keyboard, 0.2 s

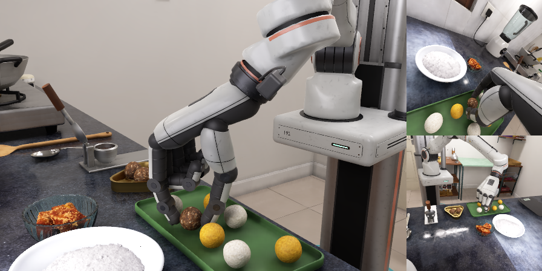R -17 277 561, 1 100 -1, -96 1 27, 14, tips 21 41 176, 22 91 178, 9 62 103, -14 57 91, -30 56 82. Camera 309, 0 28 96, 100 0 0

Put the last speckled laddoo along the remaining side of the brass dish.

> a3 r21 w9 e2 x14 thumb 0 1 0 middle 0 0 -3 ring 0 0 -2 little 0 1 -2
